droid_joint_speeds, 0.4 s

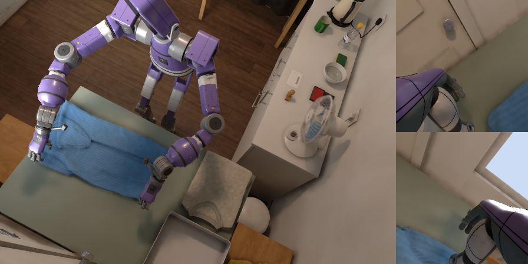R joints 93 35 -76 56 58 -47 29, 708 -257 922, 5 1 -100, 100 -1 5, 50, tips 15 14 124, 21 79 125, 4 79 125, -13 79 121. L joints 89 41 -74 70 51 -50 36, 672 253 911, 4 0 -100, -100 1 -4, 50, tips 15 -14 125, 21 -79 125, 4 -80 125, -12 -80 121. Torso joints 463. Base. Camera 957 378 2426, -42 -3 -91, -42 89 16

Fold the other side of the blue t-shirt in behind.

[-0.09, -0.01, 0.30, 0.05, -0.18, -0.13, -0.06, 0.48, 0.000, 0.000, 0.000, 0.000, 0.000, 0.000, 0.000, 0.000, 0.000, 0.000, 0.000, 0.000, -0.12, -0.02, 0.30, 0.05, -0.13, -0.12, -0.09, 0.47, 0.000, 0.000, 0.000, 0.000, 0.000, 0.000, 0.000, 0.000, 0.000, 0.000, 0.000, 0.000, -0.026, 0.000, 0.000, 0.000]
